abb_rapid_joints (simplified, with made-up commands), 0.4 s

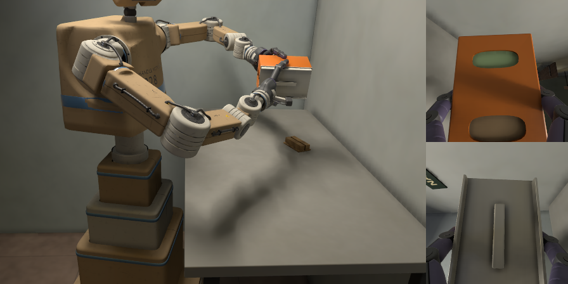R joints 67 28 -86 97 17 2 -107, 507 50 268, 43 88 20, -2 23 -97, 105, tips 0 -60 147, 0 62 147. L joints 99 57 -103 120 -4 -10 -95, 501 107 281, 60 -78 -20, 2 -23 97, 102, tips 0 59 147, 0 -59 147. Torso joints 440. Base. Camera 426 -1147 533, -11 92 -38, 99 13 3
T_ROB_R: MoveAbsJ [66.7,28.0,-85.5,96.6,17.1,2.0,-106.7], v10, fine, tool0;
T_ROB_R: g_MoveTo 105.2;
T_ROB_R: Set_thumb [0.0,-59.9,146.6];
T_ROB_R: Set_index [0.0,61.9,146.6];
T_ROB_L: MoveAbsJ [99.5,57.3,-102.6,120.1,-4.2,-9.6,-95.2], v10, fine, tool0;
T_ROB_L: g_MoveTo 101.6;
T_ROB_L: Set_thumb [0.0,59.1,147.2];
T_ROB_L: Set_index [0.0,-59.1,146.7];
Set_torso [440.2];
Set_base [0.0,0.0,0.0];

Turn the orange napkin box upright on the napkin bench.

T_ROB_R: MoveAbsJ [65.6,32.8,-85.2,97.3,17.4,6.1,-105.9], v100, fine, tool0;
T_ROB_R: g_MoveTo 126.1;
T_ROB_R: Set_thumb [0.0,-72.6,146.1];
T_ROB_R: Set_index [0.0,73.2,146.7];
T_ROB_L: MoveAbsJ [100.0,57.2,-102.6,120.3,-5.1,-9.9,-95.3], v10, fine, tool0;
T_ROB_L: g_MoveTo 87.0;
T_ROB_L: Set_thumb [0.0,36.2,147.4];
T_ROB_L: Set_index [0.0,-18.3,143.6];
